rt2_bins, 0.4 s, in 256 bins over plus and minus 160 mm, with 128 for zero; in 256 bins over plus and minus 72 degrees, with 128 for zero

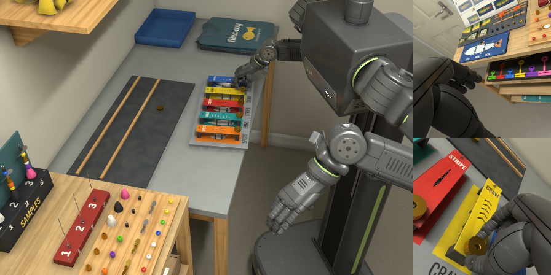R 176 -466 887, 0 1 -100, 89 -46 -1, 10, tips 12 23 104, 14 55 105, 5 38 53, -8 35 48, -18 34 43. L 379 389 1194, 0 0 -100, -99 -17 0, 81, tips 13 10 103, 18 -89 104, 3 -90 105, -11 -90 102, -24 -88 86. Base. Camera 698 927 1963, -19 -72 -67, -96 27 -2

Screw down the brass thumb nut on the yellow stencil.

0 128 128 128 128 128 90 255 128 128 128 128 128 128 128 128 128 128 128 128 128 128 128 129 129 128 128 128 128 0 128 128 128 128 128 128 128 128 128 128 128 128 128 128 128 128 128 128
